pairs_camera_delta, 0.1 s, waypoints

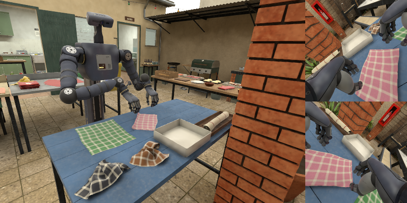R -126 62 1075, 3 94 35, 88 13 -45, 30, tips 15 24 125, 21 70 125, 4 69 125, -13 70 122, -27 72 109. L -18 23 1211, -6 97 26, -66 -23 71, 30, tips 15 -24 124, 21 -70 126, 4 -69 125, -13 -70 122, -27 -72 110. Base. Camera 529, 4 -95 -32

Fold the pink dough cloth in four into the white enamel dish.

R: position x=-1 y=+1 z=+15 rotation rx=+0.5 ry=+8.5 rz=+1.7 grip=+1 thumb thumb_x=+0 thumb_y=+0 thumb_z=-1 index index_x=+0 index_y=+0 index_z=+0 middle middle_x=+0 middle_y=+0 middle_z=+0 ring ring_x=+0 ring_y=+0 ring_z=+0 little little_x=+0 little_y=+0 little_z=+0 | L: position x=+11 y=+10 z=-11 rotation rx=-1.0 ry=+9.8 rz=+4.7 grip=+1 thumb thumb_x=+0 thumb_y=+0 thumb_z=+0 index index_x=+0 index_y=+0 index_z=+0 middle middle_x=+0 middle_y=+0 middle_z=+0 ring ring_x=+0 ring_y=+0 ring_z=+0 little little_x=+0 little_y=+0 little_z=+0 | base forward=+1 left=+0 turn_left=+0.0
